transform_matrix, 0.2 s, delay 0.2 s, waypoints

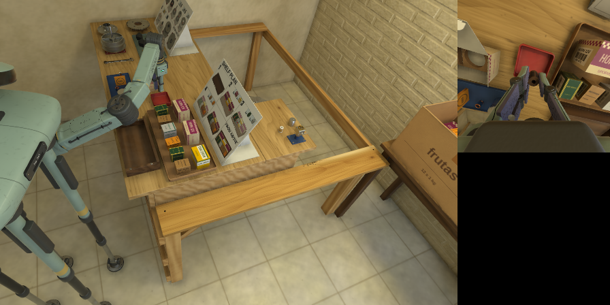R 686 -403 99, 0 0 -100, -78 -63 0, 17. Base. Camera -503 -638 1048, 64 -9 -77, -1 -99 10
matrix: 0.625 -0.780 -0.003 0.686 -0.780 -0.625 0.000 -0.403 -0.001 0.002 -1.000 0.099; gripper: 0.017
base: 0.000 0.000 0.000

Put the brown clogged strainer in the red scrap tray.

matrix: 0.626 -0.780 -0.003 0.688 -0.780 -0.626 0.001 -0.404 -0.002 0.002 -1.000 0.071; gripper: 0.014
